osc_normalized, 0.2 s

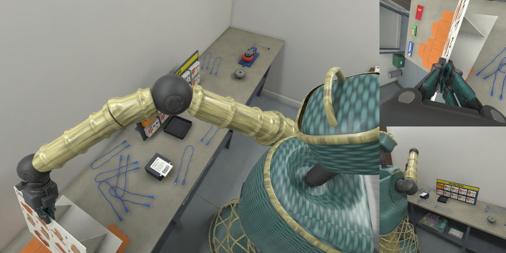R 854 343 1178, 7 48 -88, -15 -86 -48, 3. Base. Camera 283 292 1912, 24 -54 -81, -94 -35 -4

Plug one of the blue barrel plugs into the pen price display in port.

[0.105, 0.180, -0.161, -0.001, 0.000, -0.043, 1.00, 0.000, 0.000, 0.000]
